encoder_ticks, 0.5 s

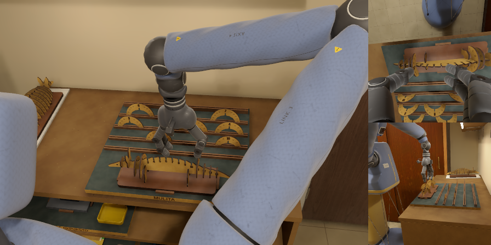R joints 131 34 -118 127 -72 24 96, 594 -162 151, -1 -7 -100, 15 99 -7, 74, tips 0 -49 176, 15 47 178, -15 48 178. Torso joints 588. Base. Camera -147 -307 905, 75 14 -65, 15 -99 -4
3539,2439,703,3495,1232,2326,3144,74,0,-49,176,15,47,178,-15,48,178,588,0,0,2048

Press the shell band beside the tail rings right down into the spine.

3530,2436,701,3497,1233,2313,3146,75,0,-49,176,15,48,178,-15,48,178,588,0,0,2048
